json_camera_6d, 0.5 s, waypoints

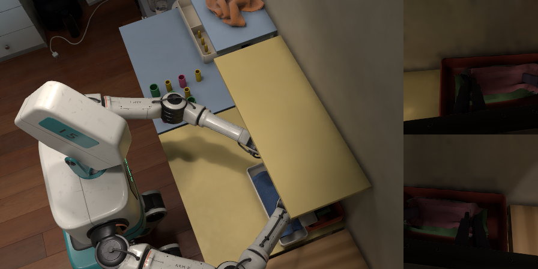R 397 235 1510, 54 8 84, 36 88 -32, 8. L 343 104 1583, 63 30 71, 33 73 -60, 6. Base. Camera 1515, -9 -47 -88
{"right": {"position": [0.397, 0.235, 1.510], "rotation": [0.762, -0.471, -0.445, 0.357, 0.878, -0.318], "gripper": 0.008}, "left": {"position": [0.343, 0.104, 1.583], "rotation": [0.700, -0.613, -0.366, 0.329, 0.733, -0.596], "gripper": 0.006}, "base": [0.000, 0.000, 0.000]}

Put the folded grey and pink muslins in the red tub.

{"right": {"position": [0.397, 0.236, 1.513], "rotation": [0.766, -0.471, -0.438, 0.356, 0.878, -0.321], "gripper": 0.005}, "left": {"position": [0.343, 0.104, 1.586], "rotation": [0.705, -0.610, -0.360, 0.332, 0.734, -0.593], "gripper": 0.000}, "base": [0.000, 0.000, 0.000]}
